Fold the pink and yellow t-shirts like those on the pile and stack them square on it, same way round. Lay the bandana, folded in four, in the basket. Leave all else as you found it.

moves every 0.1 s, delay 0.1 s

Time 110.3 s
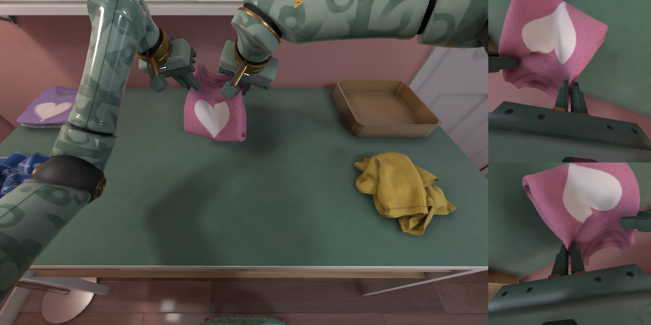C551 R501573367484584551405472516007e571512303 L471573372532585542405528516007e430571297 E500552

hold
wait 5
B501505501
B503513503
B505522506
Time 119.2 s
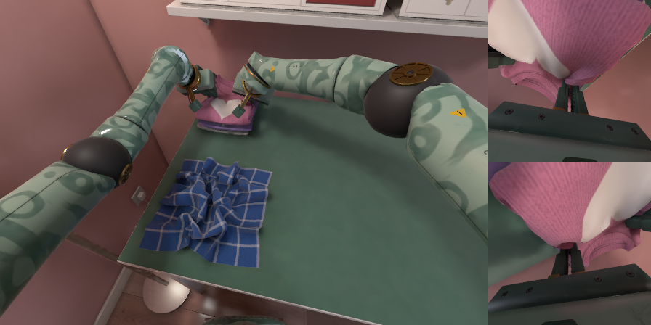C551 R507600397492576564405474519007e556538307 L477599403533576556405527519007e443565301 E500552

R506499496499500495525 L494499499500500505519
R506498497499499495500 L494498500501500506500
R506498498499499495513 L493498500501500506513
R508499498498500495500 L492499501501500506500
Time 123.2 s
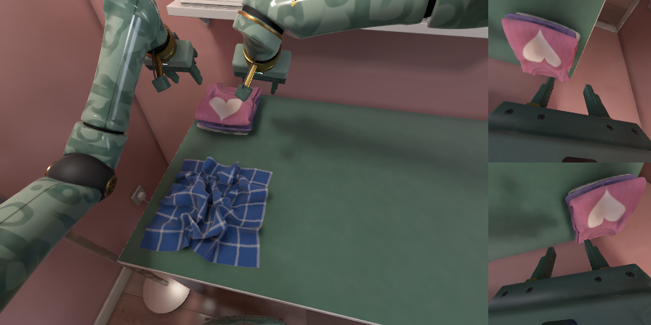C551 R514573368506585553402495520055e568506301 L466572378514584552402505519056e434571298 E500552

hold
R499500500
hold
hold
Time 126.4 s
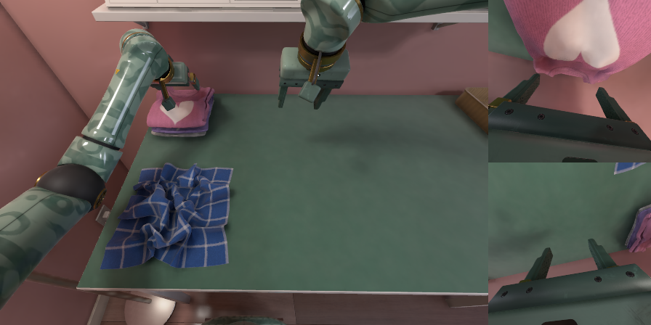C551 R536569345501596529400500506069e594500291 L452588395500574568400500500108e429575295 E500552

R525497478493497500500 L499511509500500500500
R524497480493497500500 L499510508
R520497484494497500500 L499508506
R514498488495498499500 L499505504500500499500
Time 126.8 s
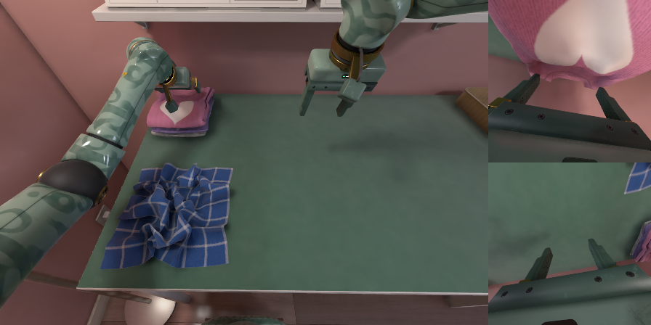C551 R547568337500598519400500500069e604500285 L452593399500574567400500500108e430573296 E500552

R507499493 L500502502
R502499497499500500500
hold
hold
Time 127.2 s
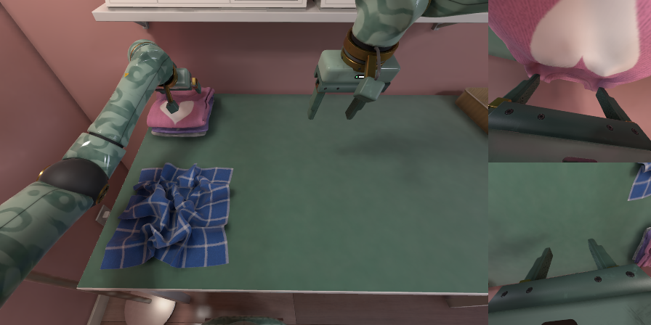C551 R548568335500598518400500500069e605500284 L452593399500574567400501500108e430573296 E500552

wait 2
L500500500
L500502499499500501500
L500504499
L500505500
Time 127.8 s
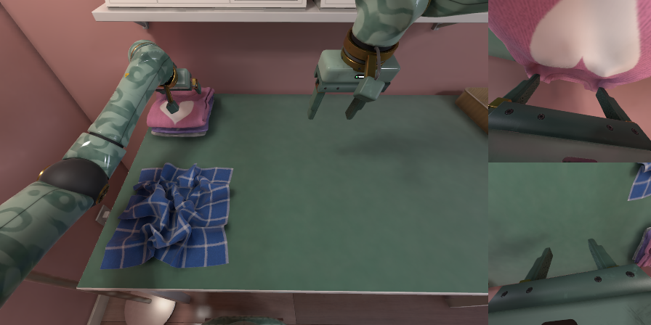C551 R548568335500598518400500500069e605500284 L452594399500575567400500500108e431573296 E500552

L500505500499500500500
L500505499
L500505499
L500505500499500500500
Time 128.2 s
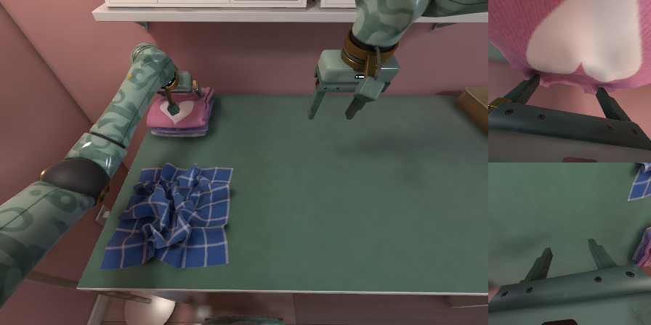C551 R548568335500598518400500500069e605500284 L452597399500575566400500500108e431573296 E500552

L500505501
L500505501498500500500
L500505501
L500503503
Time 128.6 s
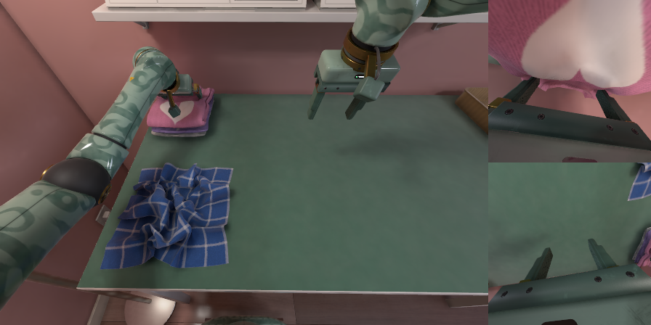C551 R548568335500598518400500500069e605500284 L452599400500577564400500500108e432572297 E500552

L499503505
L500500499
L500500496
hold
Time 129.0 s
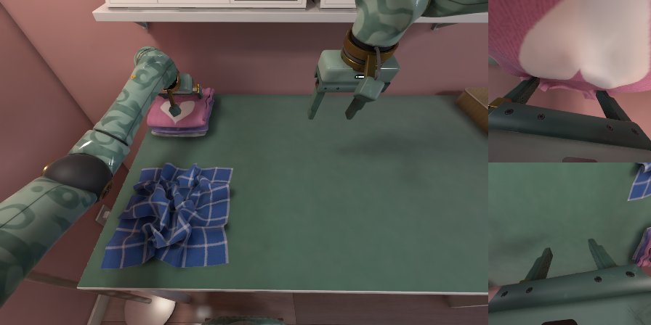C551 R548568335500598518400500500069e605500284 L452599400500577564400500500108e432572297 E500552

hold
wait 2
L499501500
L499501501
L500500502
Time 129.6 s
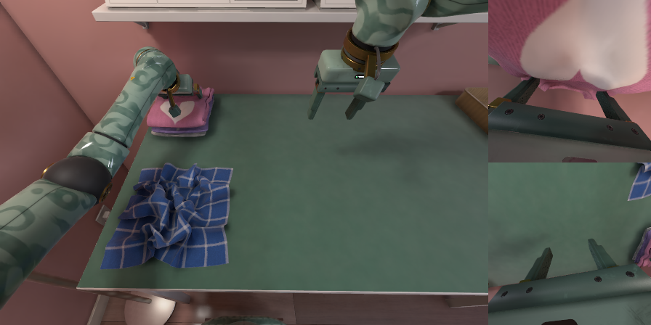C551 R548568335500598518400500500069e605500284 L452599401500577564400500500108e432572297 E500552

L499500503
L499500504
L499499504
L500500503
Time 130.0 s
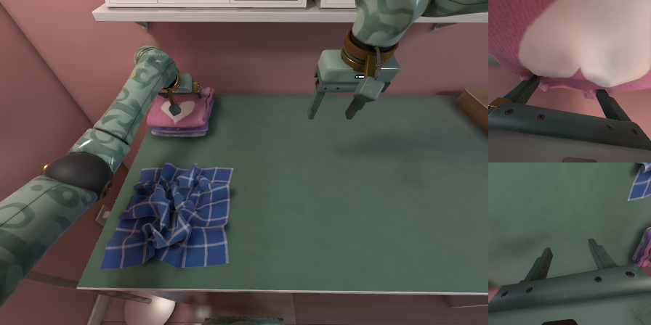C551 R548568335500598518400500500069e605500284 L452599402500577564400500500108e433570298 E500552

L500500502
hold
hold
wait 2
L500492499502500499500
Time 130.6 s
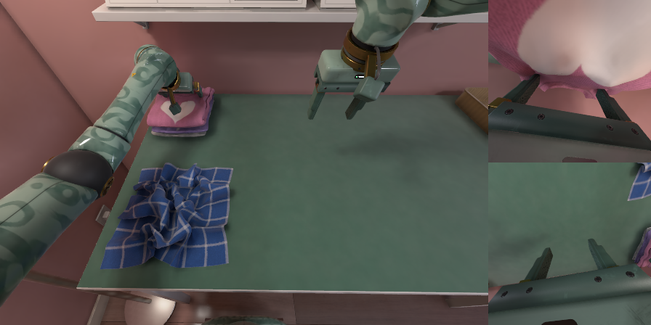C551 R548568335500598518400500500069e605500284 L452599402500577564400500500108e433570299 E500552

L500484498504500499497
L500477493505500500500
L500473487504500500500
L501473480501500500500
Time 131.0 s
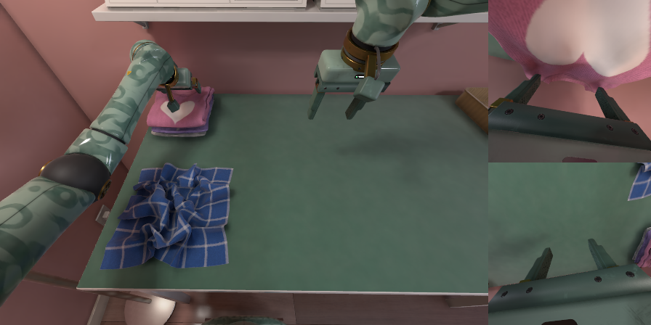C551 R548568335500598518400500500069e605500284 L452592400500573568400500500105e430573296 E500552

L502476476499500500495
L502478474498500500500
L502480472497500500495
L503482471495500500500
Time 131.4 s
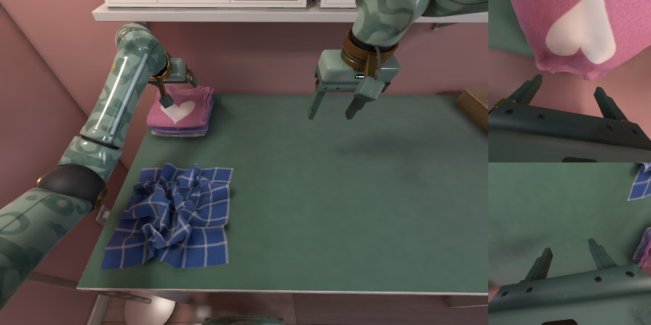C551 R548568335500598518400500500069e605500284 L453582390500574567400500500095e429576294 E500552

L504484470492500500493
L506485469489500500500e511497504
L507486468487500500494
L507487467487500500500
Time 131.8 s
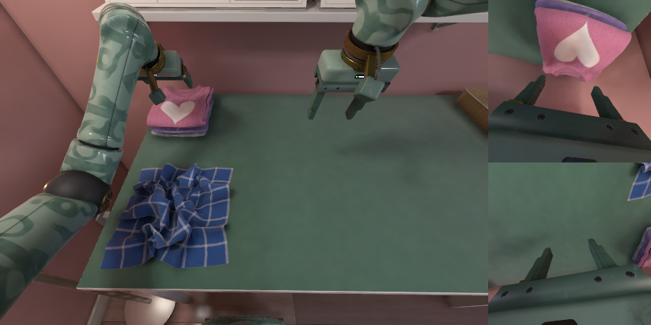C551 R548568335500598518400500500069e605500284 L455575377501581558400501500082e433577295 E500552

L507488467488500500500e522497504
L506490474491500501500e496491505
L505492482494500501500e472483506
L501497490496499500500
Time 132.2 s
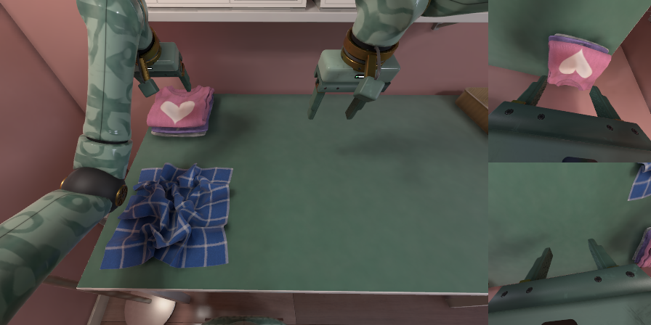C551 R548568335500598518400500500069e605499284 L457570365500589546400500501082e432573296 E500552

L500500496497499500497
hold
hold
hold
